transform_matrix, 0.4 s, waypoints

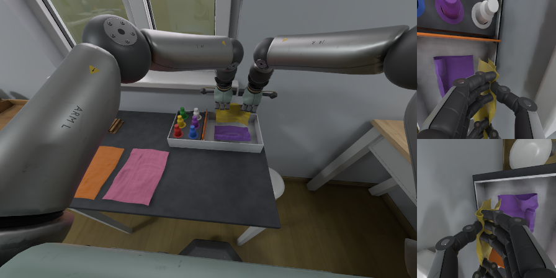R 727 -130 145, 39 -1 -92, -92 0 -39, 0, tips 0 -16 142, 23 1 142, 0 0 146, -23 -8 142. L 729 -10 148, 39 -1 -92, 92 -2 39, 0, tips 0 16 142, 23 7 142, 0 0 146, -23 8 142. Base. Head 5 48. Camera 135 6 568, 66 6 -75, 9 -100 0
right matrix: -0.006 -0.922 0.386 0.727 -1.000 0.003 -0.009 -0.130 0.007 -0.386 -0.922 0.145; gripper: 0.000; thumb: 0.000 -0.016 0.142; index: 0.023 0.001 0.142; middle: 0.000 0.000 0.146; ring: -0.023 -0.008 0.142
left matrix: 0.017 0.922 0.387 0.729 1.000 -0.016 -0.005 -0.010 0.001 0.387 -0.922 0.148; gripper: 0.000; thumb: 0.000 0.016 0.142; index: 0.023 0.007 0.142; middle: 0.000 0.000 0.146; ring: -0.023 0.008 0.142
base: 0.000 0.000 0.000
head: 0.086 0.838

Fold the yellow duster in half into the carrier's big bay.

right matrix: -0.007 -0.922 0.386 0.723 -1.000 0.004 -0.009 -0.130 0.007 -0.386 -0.922 0.141; thumb: 0.000 -0.004 0.137; middle: 0.000 -0.011 0.141; ring: -0.023 -0.010 0.141
left matrix: 0.016 0.922 0.387 0.726 1.000 -0.015 -0.005 -0.009 0.001 0.387 -0.922 0.142; thumb: 0.000 0.004 0.137; index: 0.023 0.007 0.141; middle: 0.000 0.010 0.142; ring: -0.023 0.010 0.141
